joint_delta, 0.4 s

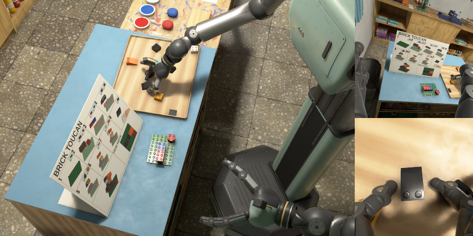R joints -11 28 0 85 -20 -36 129, 499 -428 805, 55 -8 -83, -14 -99 0, 46, tips 0 -33 145, 23 103 129, 0 31 147, -23 103 129. L joints -8 38 35 126 -68 6 164, 510 287 1266, 70 -67 -25, -61 -74 26, 126, tips 0 76 145, 23 -74 147, 0 -74 147, -23 -74 147. Torso joints 926. Base. Camera 733 586 2166, -18 -50 -85, -95 32 2

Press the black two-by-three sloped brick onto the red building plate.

R500500500500500500500485t500508500i500500500m500492500r500500500 B500500500
